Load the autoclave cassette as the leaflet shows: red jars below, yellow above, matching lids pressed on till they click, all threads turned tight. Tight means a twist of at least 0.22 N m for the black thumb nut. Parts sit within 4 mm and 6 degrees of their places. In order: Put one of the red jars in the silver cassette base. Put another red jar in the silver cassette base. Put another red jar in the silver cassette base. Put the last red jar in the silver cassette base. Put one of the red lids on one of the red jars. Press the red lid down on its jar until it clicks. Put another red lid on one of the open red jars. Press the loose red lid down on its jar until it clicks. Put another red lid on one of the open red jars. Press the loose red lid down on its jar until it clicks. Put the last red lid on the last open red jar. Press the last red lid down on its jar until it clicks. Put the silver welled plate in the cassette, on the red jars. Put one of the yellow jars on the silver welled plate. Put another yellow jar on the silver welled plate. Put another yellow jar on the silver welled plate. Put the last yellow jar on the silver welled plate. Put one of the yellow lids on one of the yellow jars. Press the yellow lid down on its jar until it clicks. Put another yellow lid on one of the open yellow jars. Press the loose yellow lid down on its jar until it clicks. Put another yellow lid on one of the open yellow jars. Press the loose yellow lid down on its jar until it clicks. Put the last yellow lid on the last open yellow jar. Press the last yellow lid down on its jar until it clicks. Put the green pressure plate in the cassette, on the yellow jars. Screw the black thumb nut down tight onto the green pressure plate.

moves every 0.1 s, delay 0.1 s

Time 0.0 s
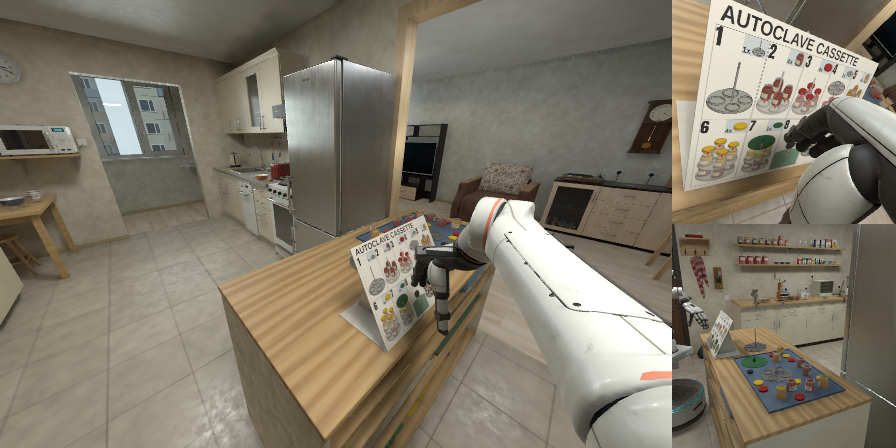C522 R559600364500600501501499600136t521485675i530648677m506649678r482650673l460647646e531548235

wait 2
Ri501500500m501500500r500485502l500497502
Ri503500500m502500500r501441491l502469509
Rm503500500r502418458l509424494
Ri502501500r503434425l510416453
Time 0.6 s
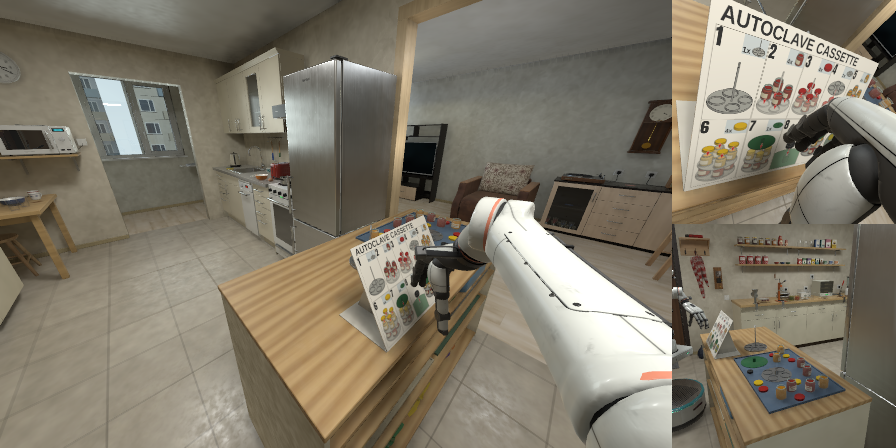C522 R559600364500600501501499600136t521485675i532648677m507649678r483603668l462622654e531548234

Rr502473443l505453435
Rr501495474l502490452
Rl500500485
Rr501500497l501500497
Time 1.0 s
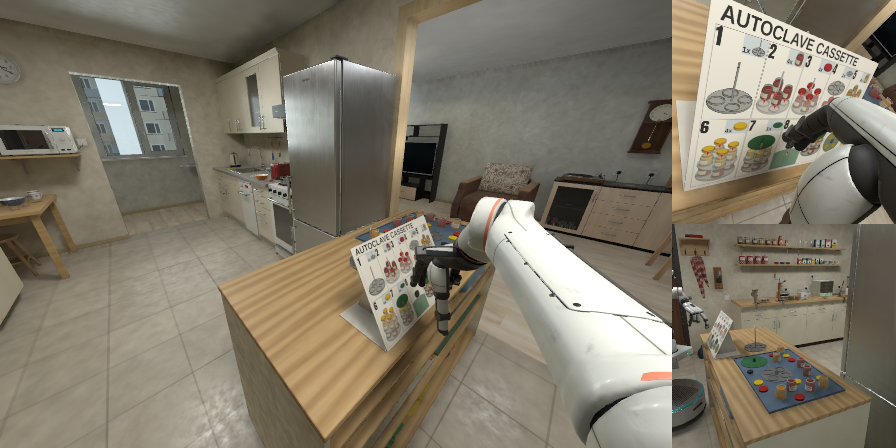C522 R559600364500600501501499600136t521484675i533648677m509649678r485556600l470555589e531548234

R500498500r501500497l501500497
R500495500r500500497l500501496e500495500
R500491500r500500497l500500498e500490500
R501486500l500500499e500486500
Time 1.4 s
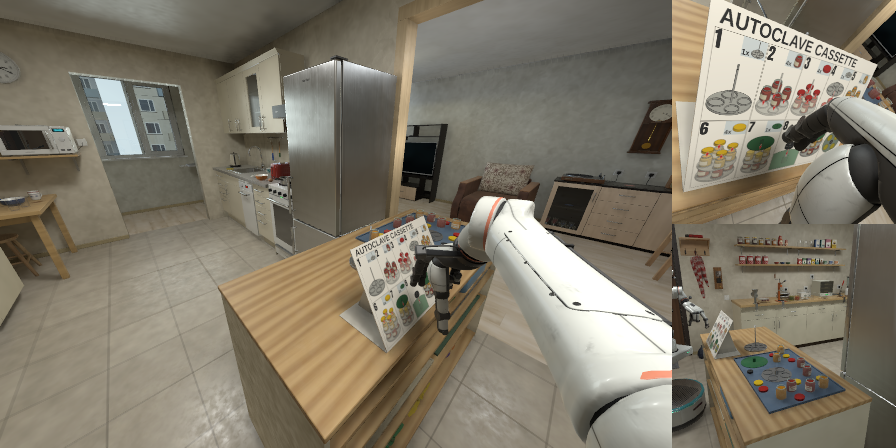C522 R559600364500600501501499600136t521484675i533648677m509649678r486556597l470555585e531549235

R501482499r500501498e500483500
R500478499e500480500
R500474500e500479500
R500476500e500479501
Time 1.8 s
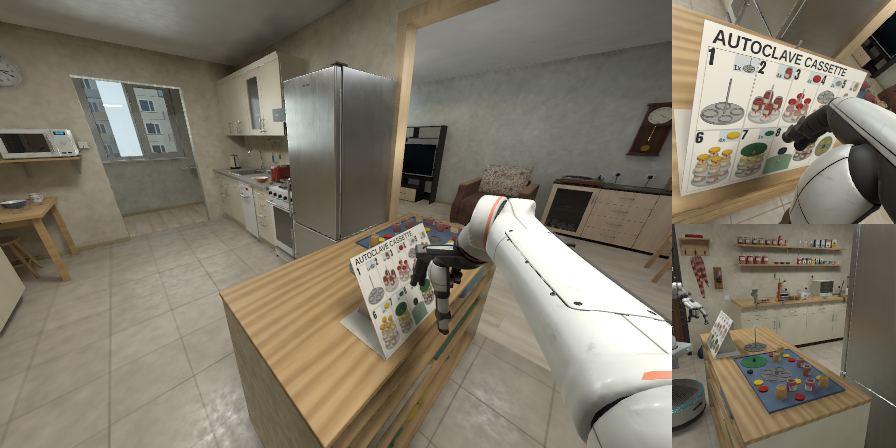C522 R559599364500600501501499600136t521484675i533648677m509649678r486557594l470555585e531549235

R500477500e500479500
R500479500e500479500
R500480500e500479500
R501479500e500479500
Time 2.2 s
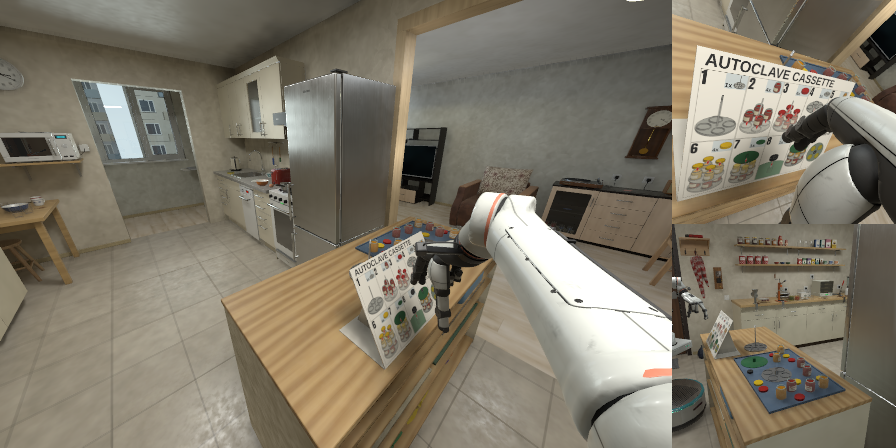C522 R559598364500600501501499600136t521484675i533648677m509649678r486557594l470555585e531549235

R501480500e500480500
R500479499e500480500
R500480499e500480500
R500480500e500479500
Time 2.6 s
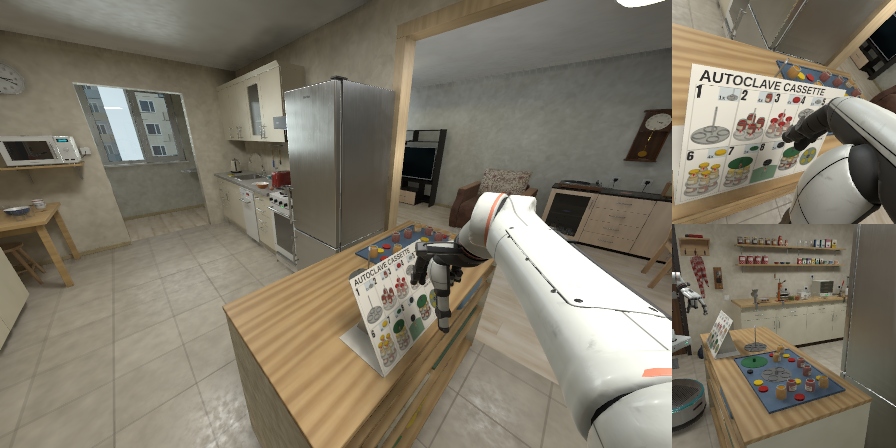C522 R559598364500600500501500600136t521484675i533648677m509649678r486557594l470555585e531549235

R500480500e500479500
R500478500e500479500
R501479500e500480500
R501479500e500480500
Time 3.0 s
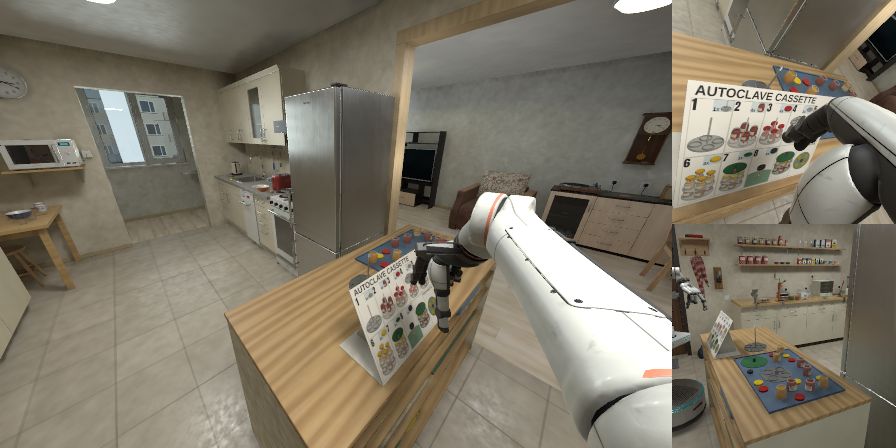C522 R559598364500600501501499600136t521484675i533648677m509649678r486557594l470555585e531549235

R500481500e500480500
R500481499e500480500
R500480499e500480500
R501479500e500480500
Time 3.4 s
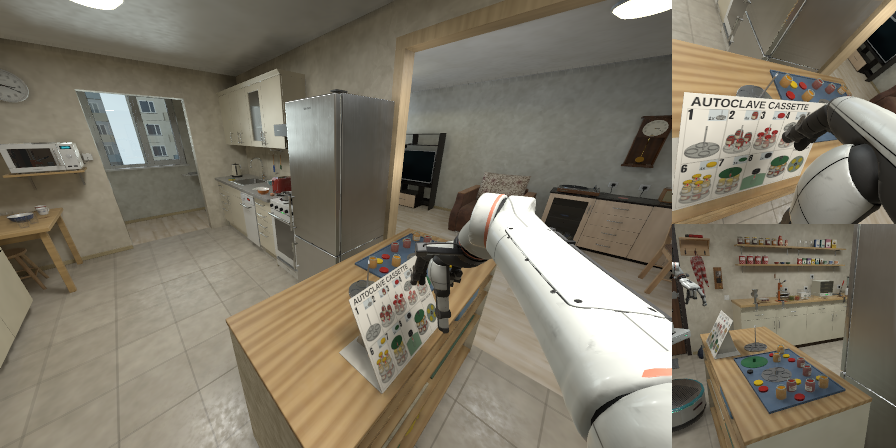C522 R559598364500600500501500600136t521484675i533648677m509649678r486557594l470555585e531549235

R501480500e500480500
R500480500e500479500
R500479500e500479500
R500479500e500479500
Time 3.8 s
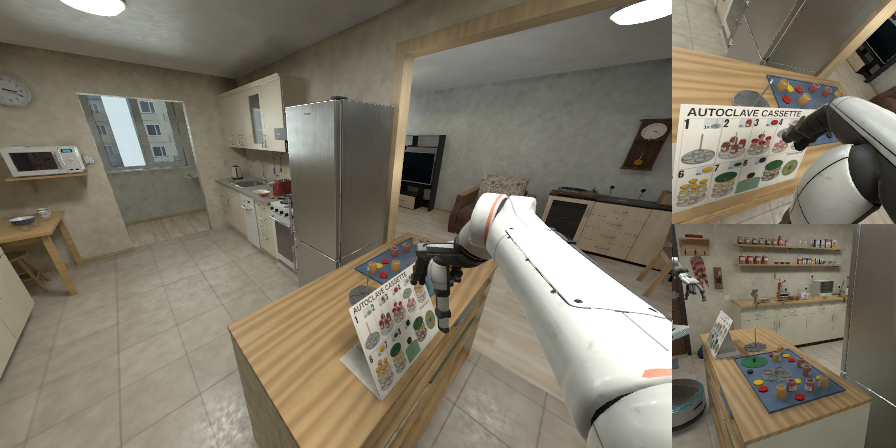C522 R559598364500600501501499600136t521484675i533648677m509649678r486557594l470555585e531549235

R500481499e500480500
R500483499e500480499
R501487500e500482499
R501491500e500488500
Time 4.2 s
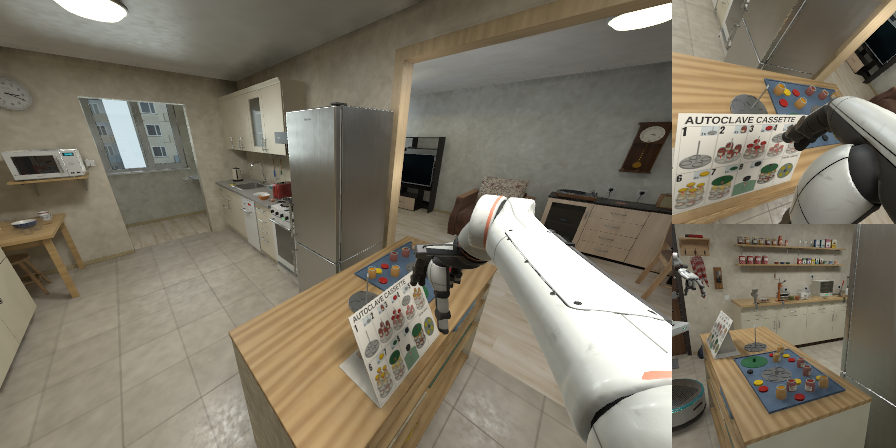C522 R559599364500600501501499600136t521484675i533648677m509649678r486557594l470555585e531549235

hold
hold
hold
hold
hold
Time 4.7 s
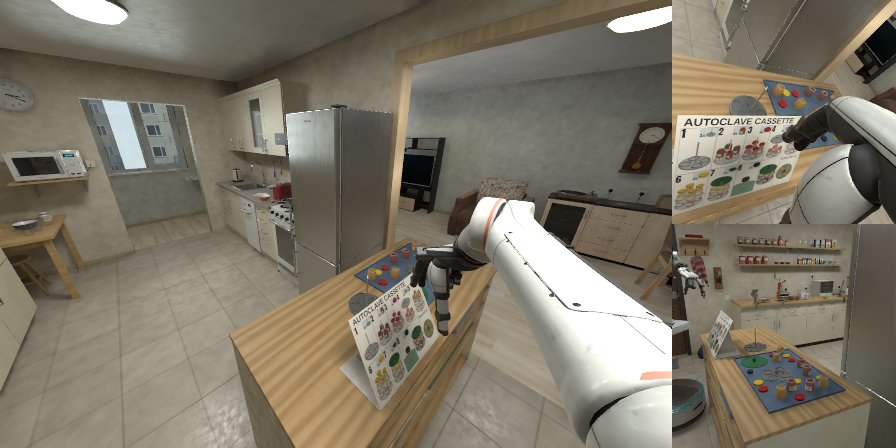C522 R559600364500600501501499600136t521484675i533648677m509649678r486557594l470555585e531548235

R500499500 B500499500
B501497502
B503492504
B505488505
B507483507
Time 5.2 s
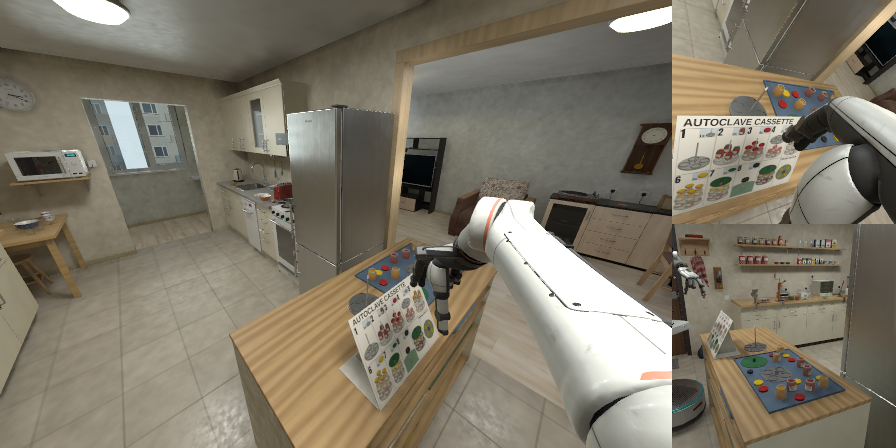C522 R559600365500600501501499600136t521484675i533648677m509649678r486557594l470555585e532548235

B508479509
B510475511
B512472513
B513468515
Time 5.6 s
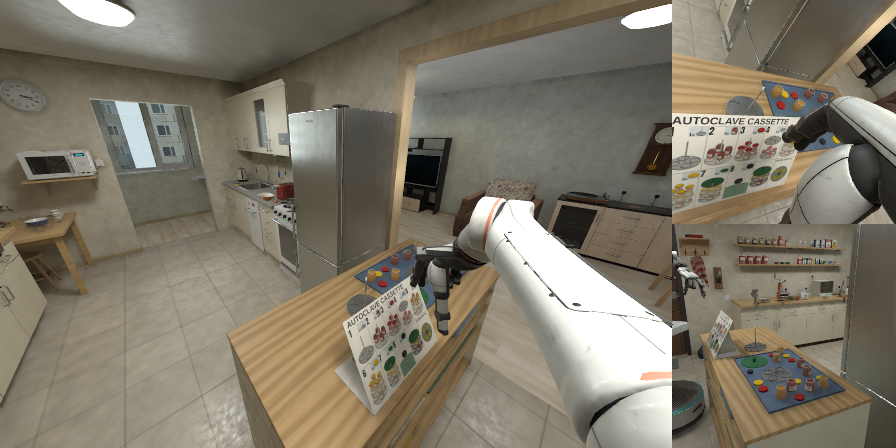C522 R559600365500600501501499600136t521484675i533648677m509649678r486557594l470555585e532548235

B514464516
B516459518
B518456519
B519454520
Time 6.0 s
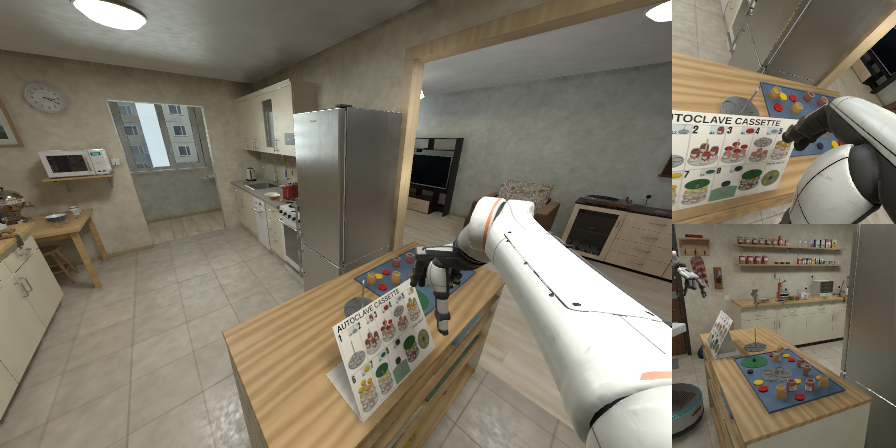C522 R559600365500600501501499600136t521484675i533648677m509649678r486557594l470555585e532548235

B520451522
B522447524
B523445525
B523443526
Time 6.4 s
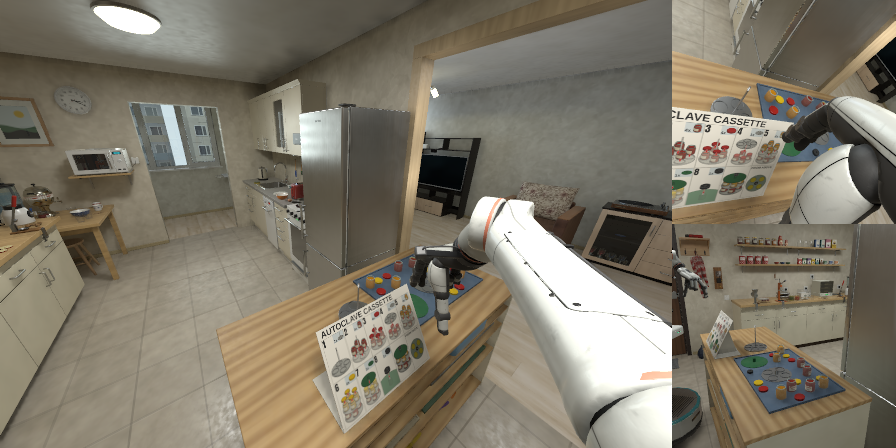C522 R559600365500600501501499600136t521484675i533648677m509649678r486557594l470555585e531548235

B524440527
B526438528
B527436528
B527435529
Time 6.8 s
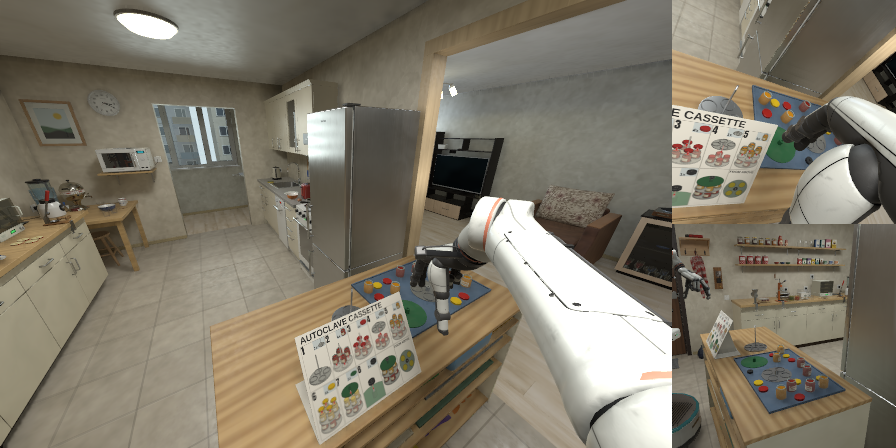C522 R559600365500600501501499600136t521484675i533648677m509649678r486557594l470555585e531548235

B528433530
B528432530
B529431531
B529431531
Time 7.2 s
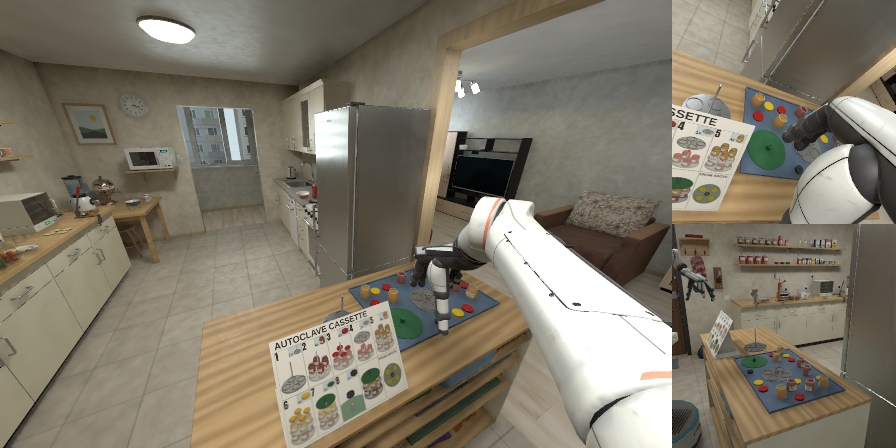C522 R559600365500600501501499600136t521484675i533648677m509649678r486557594l470555585e531548235

B529431531
B528432531
B528432531
B529432531
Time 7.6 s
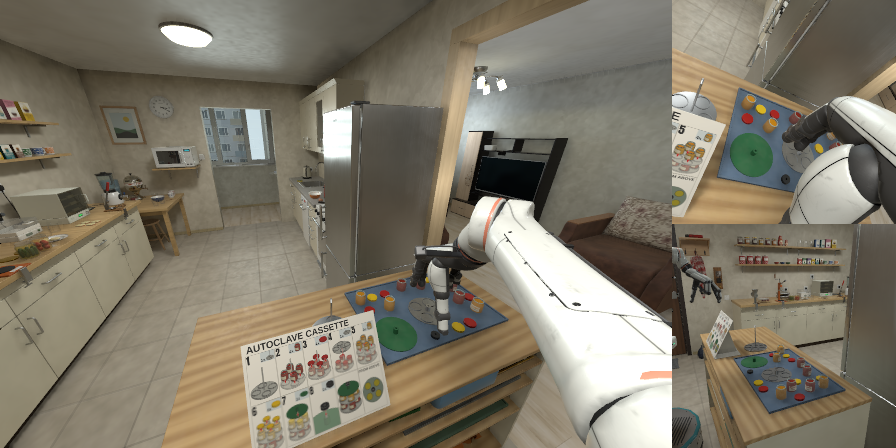C522 R559600364500600501501499600136t521484675i533648677m509649678r486557594l470555585e531548235

B528433530
B527434529
B527436529
B527436529
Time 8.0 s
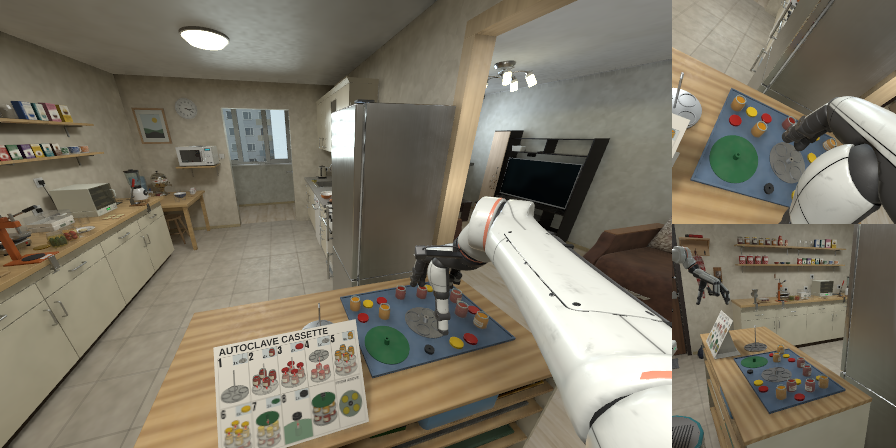C522 R559600364500600500501500600136t521484675i533648677m509649678r486557594l470555585e531548235

B526438528
B525440526
B523443525
B522446524
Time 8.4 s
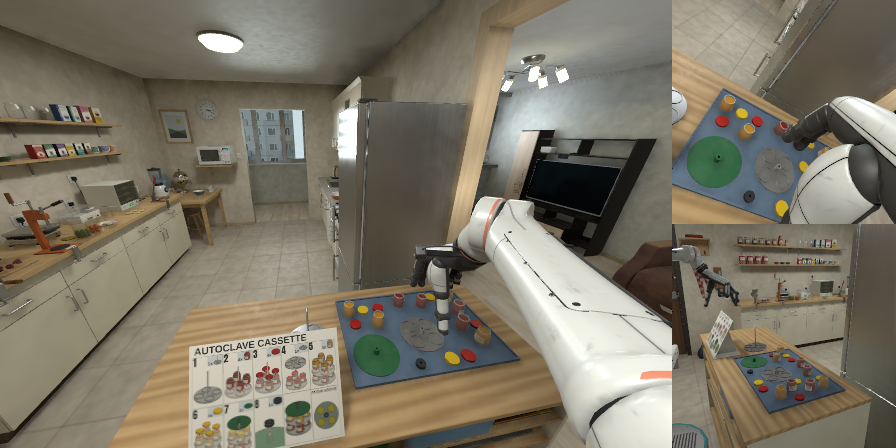C522 R559600364500600501501499600136t521484675i533648677m509649678r486557594l470555585e531548235

B521449524
B520451522
B519454521
B517457519
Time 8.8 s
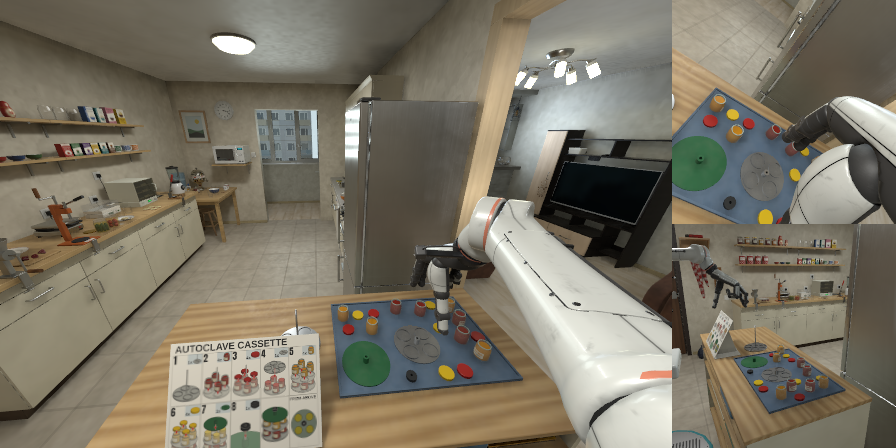C522 R559600364500600501501499600136t521484675i533648677m509649678r486557594l470555585e531548235

B516461517
B514464516
B513469514
B511473512
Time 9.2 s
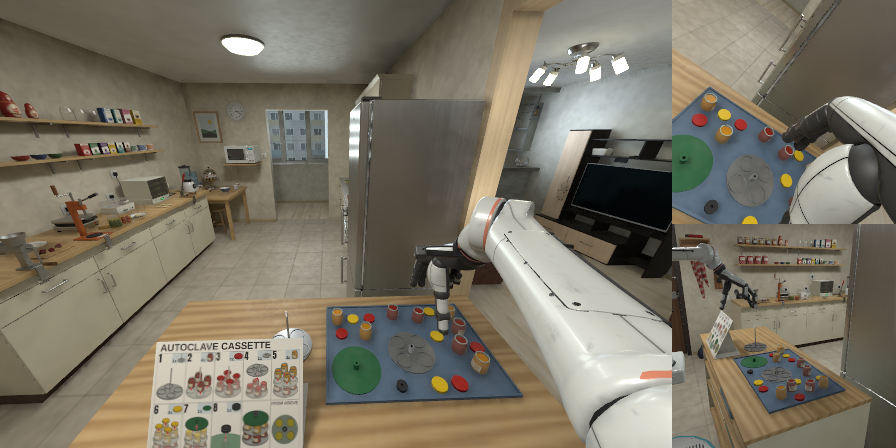C522 R559600364500600501501499600136t521484675i533648677m509649678r486557594l470555585e531548234

B509477511
B508480509
B506484507
B504489505
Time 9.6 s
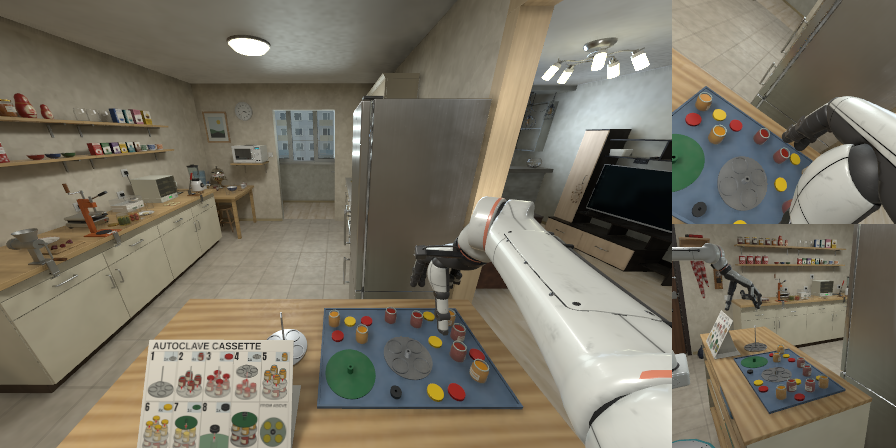C522 R559600365500600501501499600136t521484675i533648677m509649678r486557594l470555585e531548235

B503493503
hold
hold
hold
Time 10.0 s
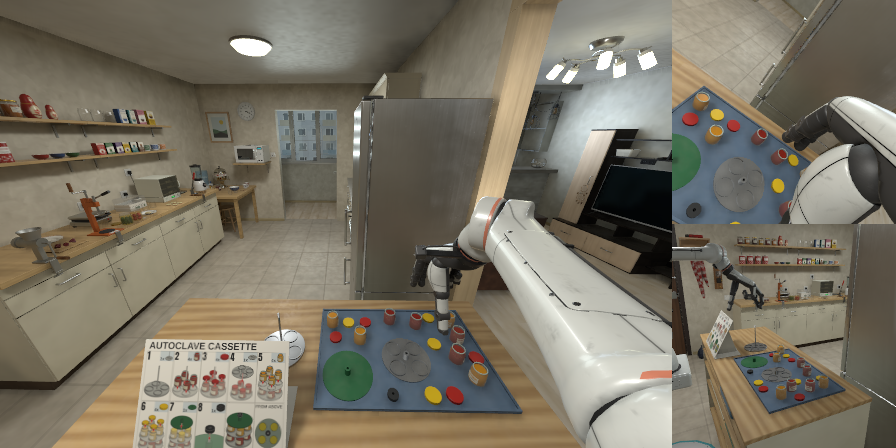C522 R559600364499600501501499600136t521484675i533648677m509649678r486557594l470555585e531548234

hold
hold
R501505506t500503501i500497501m500497500
R501511513t500508502i500491501m500492500
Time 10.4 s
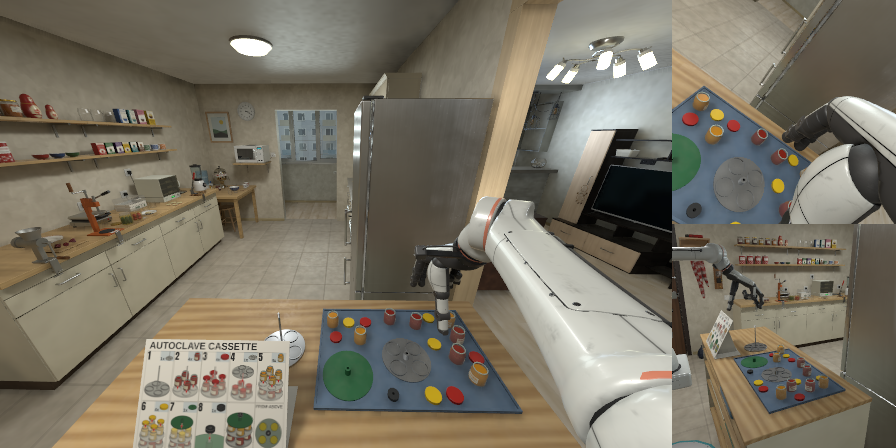C522 R559600364500600501501499600136t521484675i533648677m509649678r486557594l470555585e531548235

R501520524t500512501i501488500m500488500
R501527532t500512500i501491499m500488500
R501532538501499500500t500510499i500491499m500488500
R502533540t500510500i500488500m500488500
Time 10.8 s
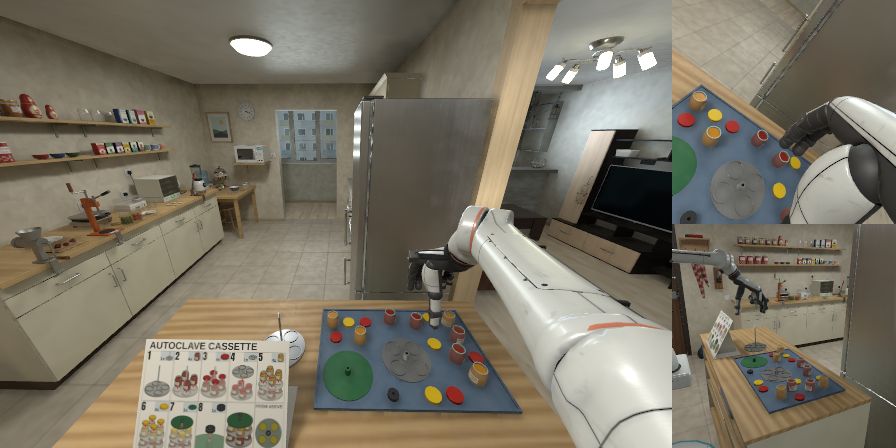C522 R560608374500600500501500600117t522497677i534634678m509636678r486557594l470555585e535546243

R502533540t500513500i500487500m500488500
R502533539t500513500i500487500m500488500
R501532539t500511500i500488500m500488500
R501533539502499500500t500510500i500488500m500488500
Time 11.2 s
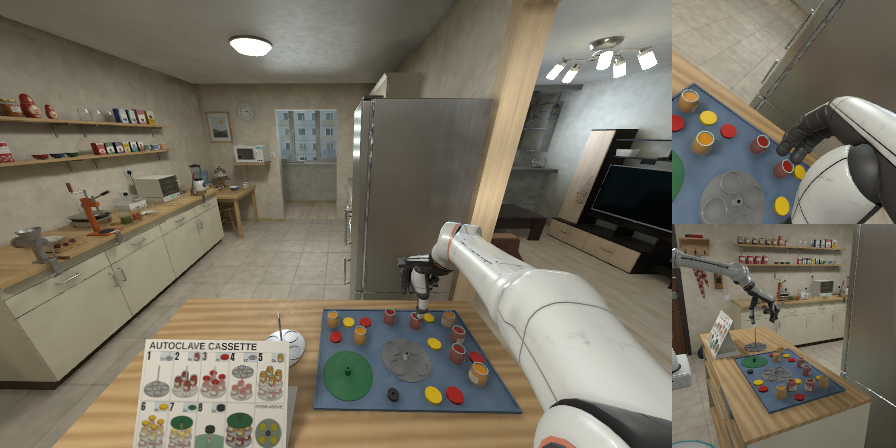C522 R561622391500600499500501600085t522512677i534619678m509620678r486557594l470555585e540545260

R502533539t500510500i500495500m500495500
R502533539i500496500m500495500
R502532539t500502500m500496500
R501532539502500500500t500501500m500498500r500500499
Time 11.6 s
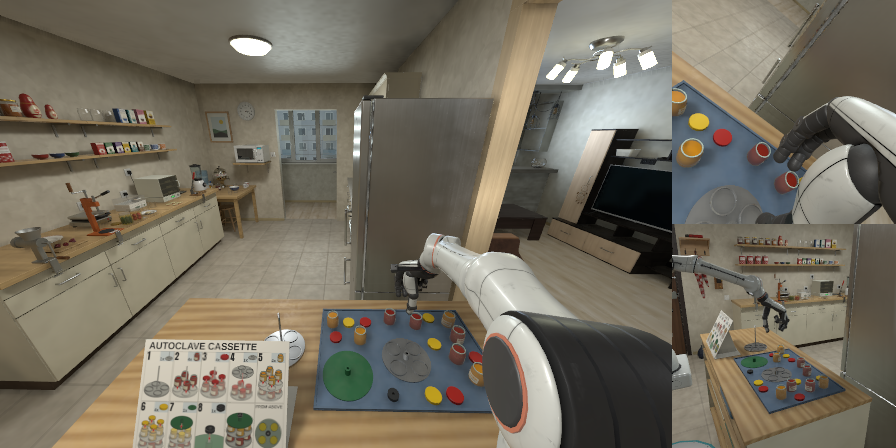C522 R561637409499600499499501600063t522525677i534608678m509610678r486557594l470555585e544548279

R501532539t501513498i499493499m500493498r500500496l500501497
R501533539t500502500i500499500m500498500r500500499l501500500
R502532539502500500500t499498500i500502500m500501500r500500501l500500501
R502532539t499494501m500503501l500500502
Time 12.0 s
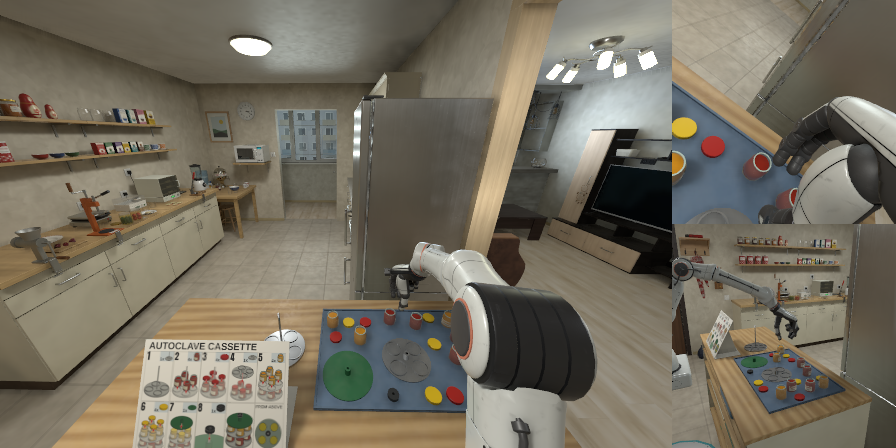C522 R562652426499600499498501600050t522532676i533603677m509603677r486557592l470556583e548555298

R502532538502499500500
R501532538
R501532536
R501532531503500500500
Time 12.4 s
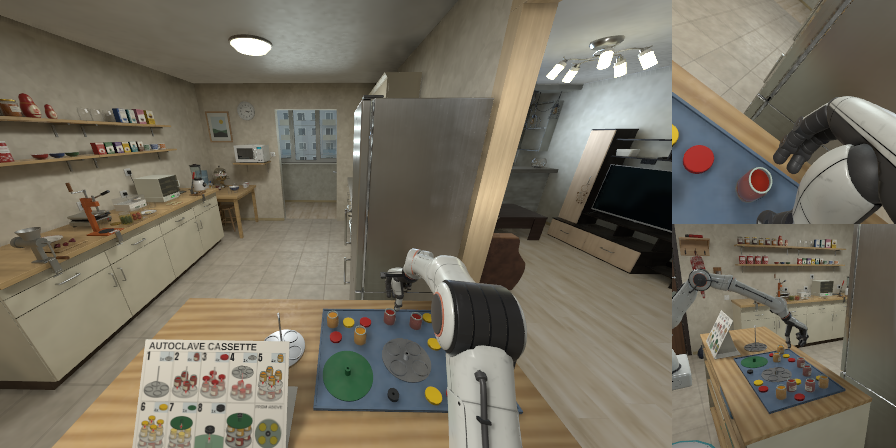C522 R563666443499600499497501600059t521526677i533607678m509606678r486557594l469556585e551567315

R501526519
R501518508
R500508502
hold
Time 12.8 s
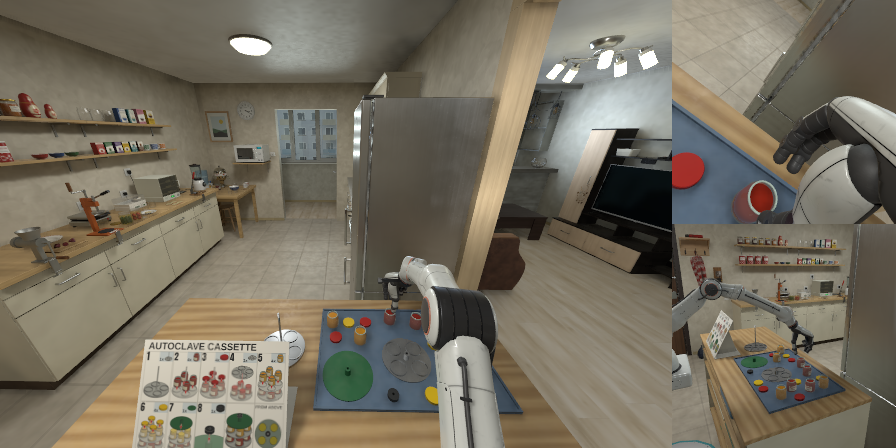C522 R563678453499600500497500600059t521526677i533607678m509606678r486557594l469556585e552577324

hold
hold
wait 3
R501498499
hold
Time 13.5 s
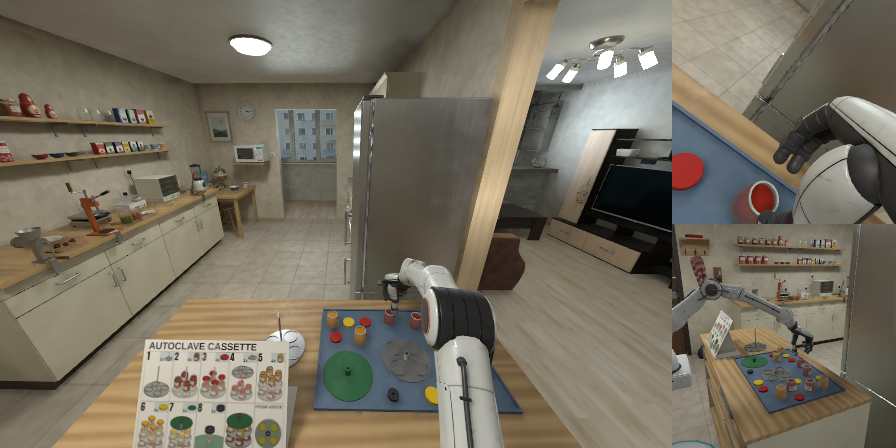C522 R563679453499600502497498600059t521526677i533607678m509606678r486557594l469556585e552577324

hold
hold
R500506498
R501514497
